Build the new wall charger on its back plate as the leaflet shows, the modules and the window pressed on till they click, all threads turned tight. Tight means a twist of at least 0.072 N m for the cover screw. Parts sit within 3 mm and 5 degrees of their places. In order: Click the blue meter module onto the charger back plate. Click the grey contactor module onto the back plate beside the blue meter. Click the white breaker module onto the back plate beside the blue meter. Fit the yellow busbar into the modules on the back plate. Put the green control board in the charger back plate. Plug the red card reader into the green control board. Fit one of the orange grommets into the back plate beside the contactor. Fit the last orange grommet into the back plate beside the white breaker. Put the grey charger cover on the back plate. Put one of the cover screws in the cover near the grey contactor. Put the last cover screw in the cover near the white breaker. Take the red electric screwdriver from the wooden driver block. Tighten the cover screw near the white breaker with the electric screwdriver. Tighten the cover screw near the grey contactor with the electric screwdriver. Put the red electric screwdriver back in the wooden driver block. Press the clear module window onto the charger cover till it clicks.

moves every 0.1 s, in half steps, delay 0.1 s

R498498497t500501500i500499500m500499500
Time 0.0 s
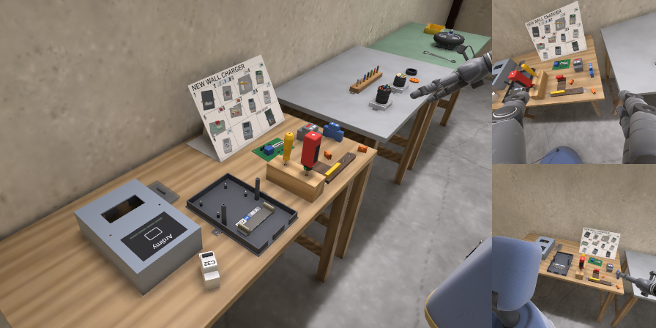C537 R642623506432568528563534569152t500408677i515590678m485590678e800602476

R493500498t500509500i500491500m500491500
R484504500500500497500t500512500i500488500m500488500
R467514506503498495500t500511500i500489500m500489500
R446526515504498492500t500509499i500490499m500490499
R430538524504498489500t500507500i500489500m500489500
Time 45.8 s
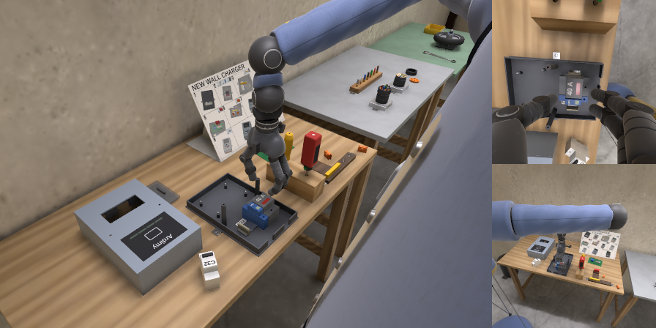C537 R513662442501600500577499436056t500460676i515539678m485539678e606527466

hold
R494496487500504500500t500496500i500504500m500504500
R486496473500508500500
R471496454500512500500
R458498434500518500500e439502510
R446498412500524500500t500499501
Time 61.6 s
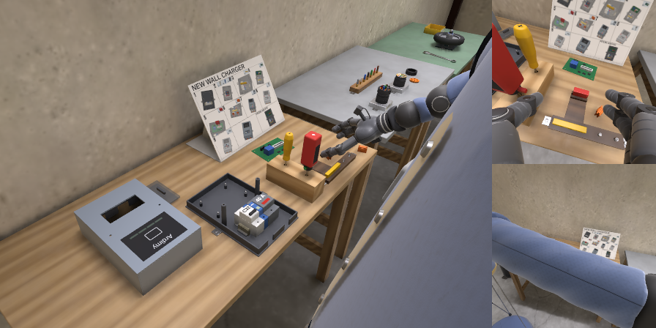C537 R577667496438564545552490585110t500433677i515565678m485566678e689529413

R534542476502512499500e483502521
R517528486e475496533
R505516493e475496530
R498506497
hold
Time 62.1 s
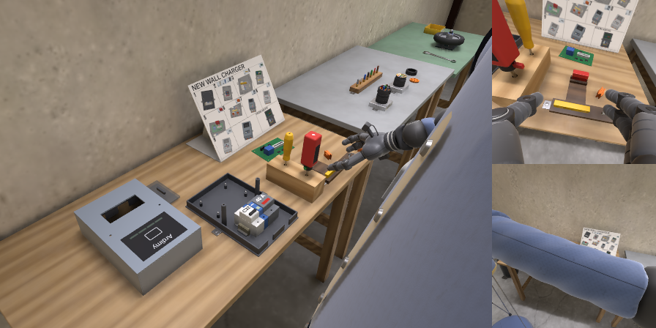C537 R582674493441564549556489582110t500433677i515565678m485566678e686528418

hold
R500496497
hold
hold
R499498498
hold
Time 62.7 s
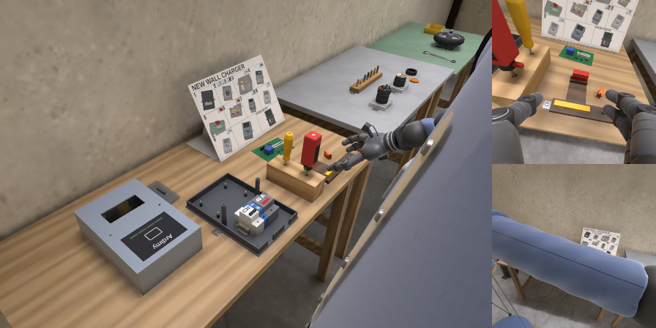C537 R582674493441564549556489582110t500433677i515565678m485566678e686528418

hold
hold
R500502500
R498510501e478500527
R495522504e460502547
R493534508500502500500e449506555
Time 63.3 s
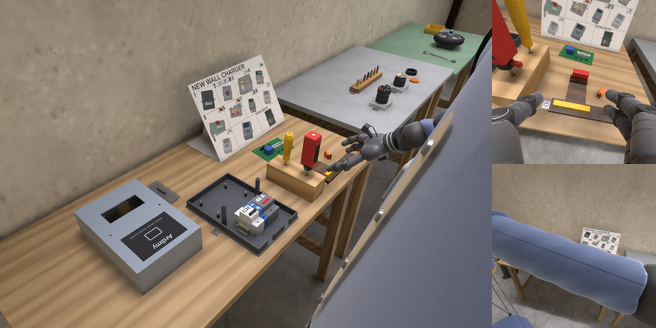C537 R581676493441564549556489582110t500433677i515565678m485566678e682528422

R492540509e446516555
R492538506e448516554
R494532505
R496526501
R497514500
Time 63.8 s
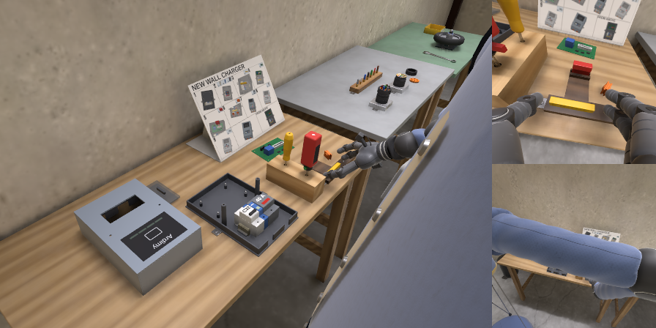C537 R580687496441564549557490582110t500433677i515565678m485566678e671531433

R500506497
hold
R499498498
hold
hold
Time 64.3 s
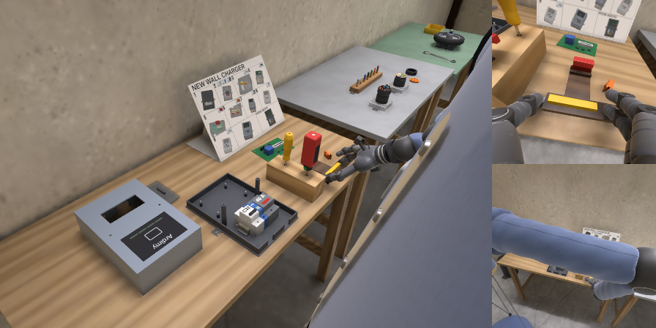C537 R579689496441564549557490582110t500433677i515565678m485566678e670532434

Rt500505500i500495500m500496500
Rt500513500i500487500m500488500
hold
Ri500494500m500489500
Rt500495500i500495500m500495500
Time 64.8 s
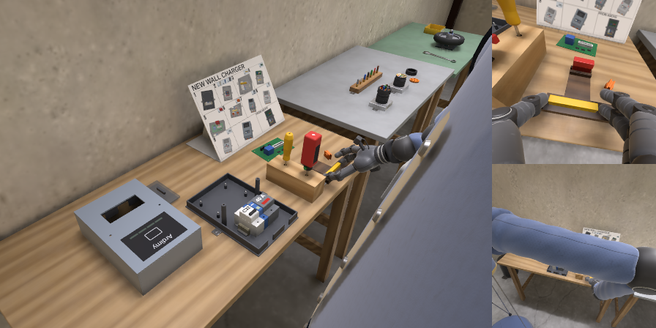C537 R579689496441564549557490582088t500444677i515554678m485555678e670532434

Rt500498500i500495500m500496500
Rt500514499i500485499m500486499
Rt500533495i500473496m500473496
Rt500536494i500472495m500470495
R500494497t500532494i500479496m500468495
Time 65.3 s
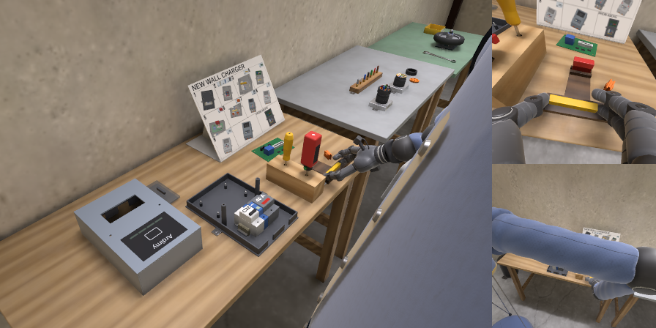C537 R579689496441564549557490582073t500447676i515530675m485554678e670532434

R502492499t500526496i500494499m500471496
R503486500t500518498i500505502m500475497e498494504
R503482500t500511500i500512504m500479499e501490502
R503476495t500506500i500514503m500484499e508488497
R506470488t500504500i500511502m500486499
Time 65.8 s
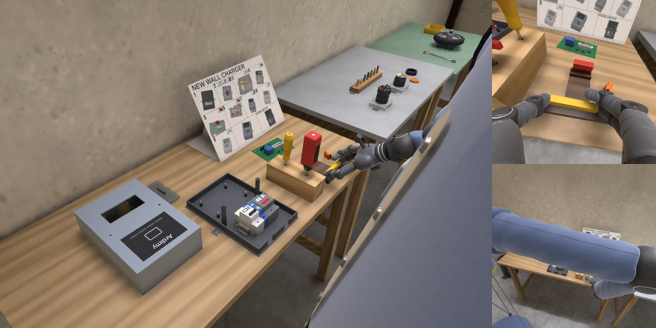C537 R579687496441564549557490582073t500446676i515530676m485554678e670531433

R510456474t500504500i500508501m500487499
R515446458t500503500i500506501m500488499
R519438440t500503500m500490500
R517432425i500503500
R507436415t500503500i500502500m500491500
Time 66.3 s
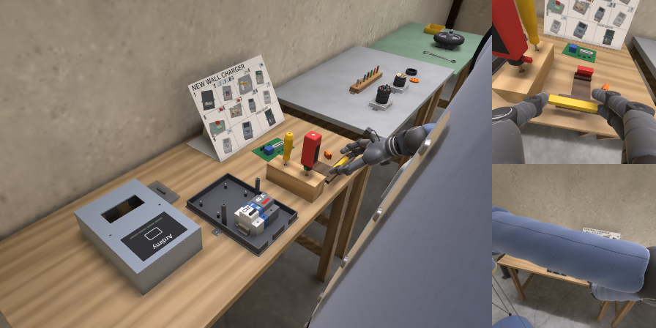C537 R583673484442564549557489581081t500443676i515541678m485552678e682520422

R494446408
R474464406t500506500i500499500m500489499
R459480403t500509500i500497500m500488499e503500498
R443492402t500511500i500496500m500487499e491516515
R435496404t500510500i500497500m500488499e477532529
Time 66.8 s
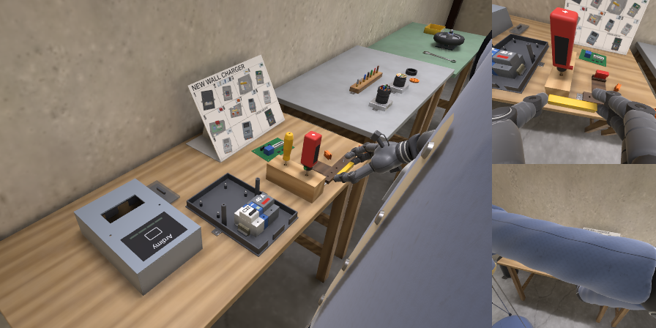C537 R576664460442564549557489581080t500443676i515540678m485552678e685516418

R425500409t500508500i500499500m500489499e465540543
R418498415t500506500i500502500m500490499e457550549
R408500422t500505500m500491500
R403496431t500504500i500503500
R398498438m500492500
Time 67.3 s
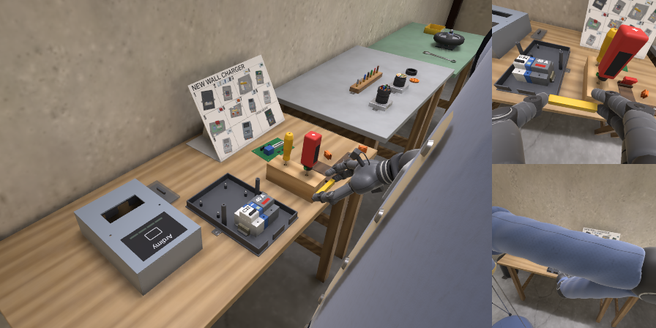C537 R554664439441564549557489581081t500443677i515540678m485552678e672529432

R397498446
R394500459t500507500i500499500m500489499
R390504467t500509500i500498500m500488499e423576545
R400512480i500497500m500487499
R406522487i500498500m500488499
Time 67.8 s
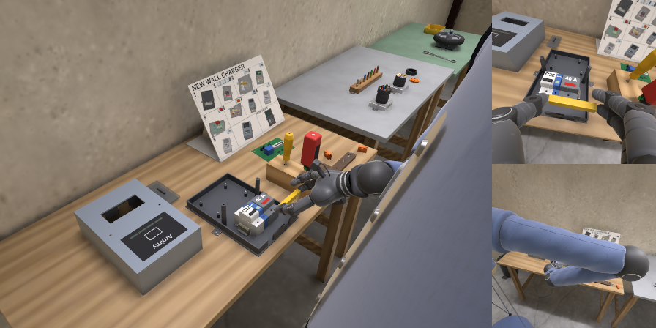C537 R527666430441565549557490582080t500444677i515540678m485552678e651549446

R426528500t500507500i500500499m500489499
R455530505t500506500i500502500m500490499
R477522503t500505500m500491499
R492512499500498500500t500504500i500502501
R500504497
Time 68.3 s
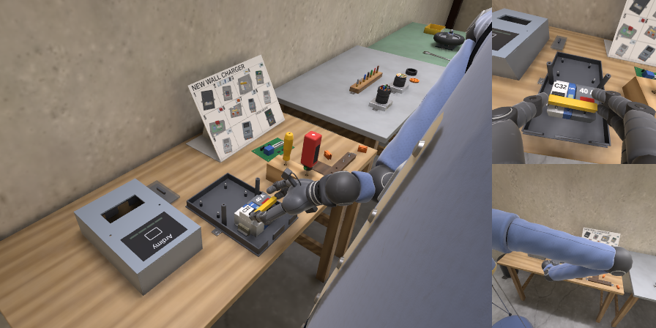C537 R516673431441564549557490581081t500443677i515541678m485552678e640558450

Rt500505500
R499498496t500507500i500499500m500490500
Rt500508500i500498500m500489500
hold
Rm500489499
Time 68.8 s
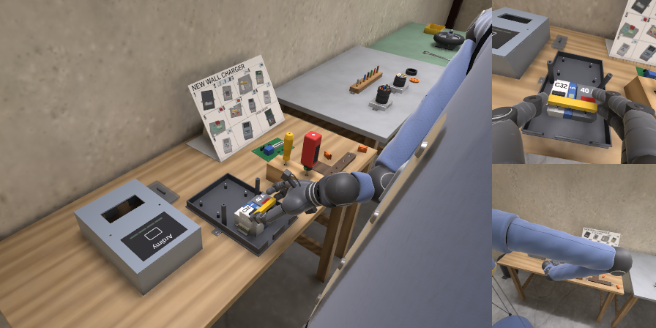C537 R515673431441564549556490582080t500443677i515540678m485552678e640558450

R502496496t500507500m500490499
Rt500506500i500501499
Rt500505500m500491500
Rt500504500i500502500
Rt500505500
Rt500507500i500499500m500488499
R502498496t500511500i500496500m500486499
R502502496501500502500
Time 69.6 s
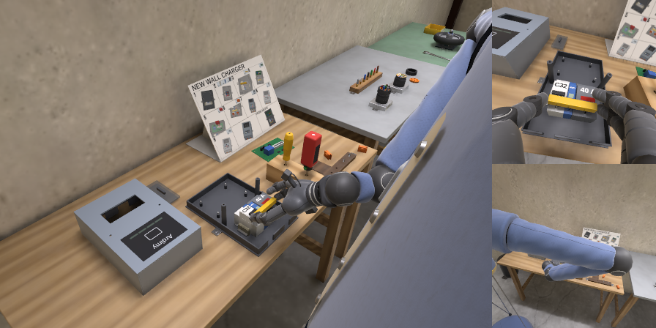C537 R516673431441564549556490582081t500443677i515540678m485552679e640558450

R502506496504500502500m500487499
R501508494504500502500t500508500i500501500m500489499
R501510494502500503500t500506500i500502500m500490499
R500510497t500505500i500503500
R502510496t500504500i500503500m500491499
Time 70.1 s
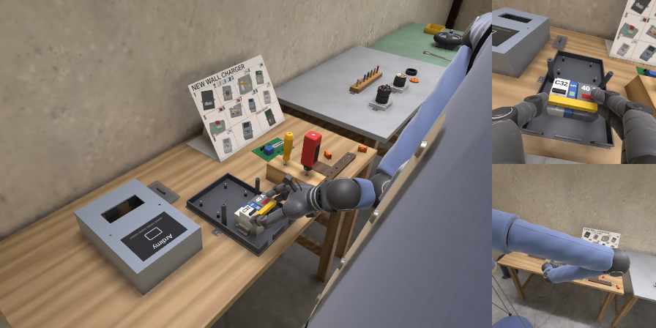C537 R516676430440562550557490582080t500444677i515540678m485552678e638562450

R502510496
R499510496t500505500i500501500m500490499
R498510497t500508500i500498500m500488499
R500508497t500510500i500497500m500487499
R500506497
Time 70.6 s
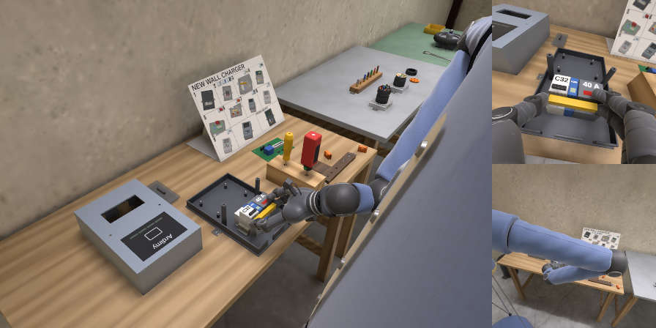C537 R516679430440562550557490582080t500444677i515540678m485552678e637564450

R500502497t500509500
Rt500506500i500501500m500489500
Rt500505500i500502500m500490500
Rt500504500
Ri500502500m500491500
Rt500502500i500501500m500495500
Rt500501500i500499500m500500501
Rt500499500i500501500m500502500
Rt500497500i500502500m500503500
Rt500496500i500504500m500504500
Rt500492500i500513500m500509500
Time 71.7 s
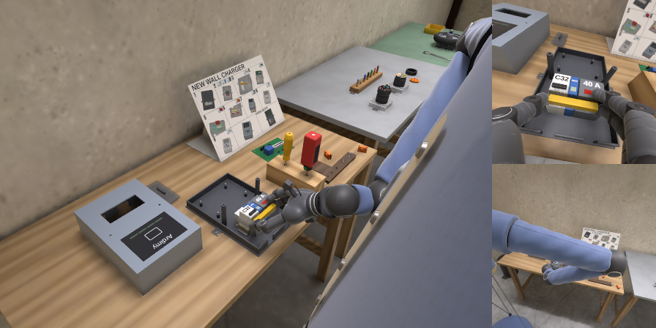C537 R516680430440562550557489582084t500442677i515541678m485554678e636565450

Rt500491500i500526500m500515500
Rt500495500i500520500m500516499
Rt500499500i500512500m500506500
Rm500498500
R500494497
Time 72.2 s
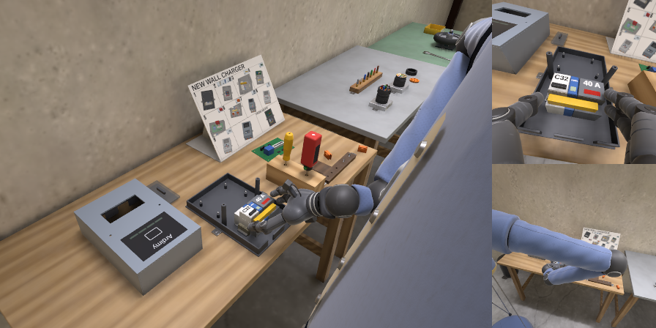C537 R516680430440562550557490582110t500434677i515564678m485568678e637564450

R500490497m500496500
R502478496e507480502
R502462493
R504446492
R509434488
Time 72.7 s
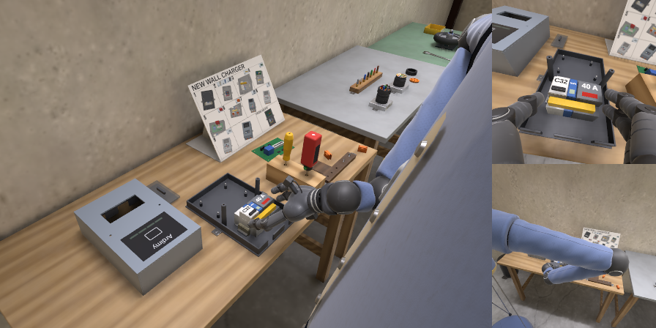C537 R516675430440562550557489582107t500435677i515564678m485564678e639560450

R510434490
R507448489
R504468492
R502484496
R500494497
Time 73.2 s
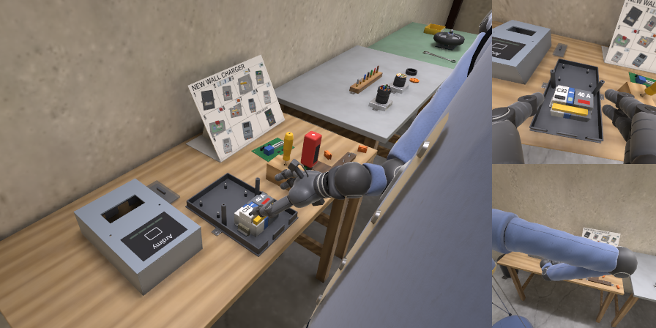C537 R518662428440562550557489582107t500435677i515564678m485564678e645554448

hold
hold
hold
R495488497500494500500t500503500i500496500m500496500
R486474498500488500500t500511500i500488500m500488500
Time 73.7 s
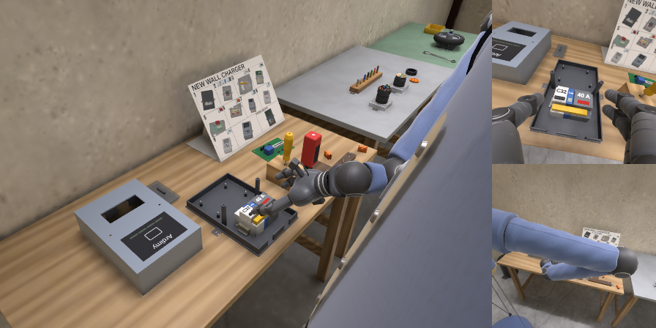C537 R518661428439562549555490583106t500435677i515564678m485564678e646553448

R477454500498478501500m500488500
R466438502497468502500t500509500i500488500m500488500
R462428504494460502500t500505500i500488500m500488500
R461422505494456502500t500504500i500488500m500488500
R461422513493452501500t500505500i500488500m500488500
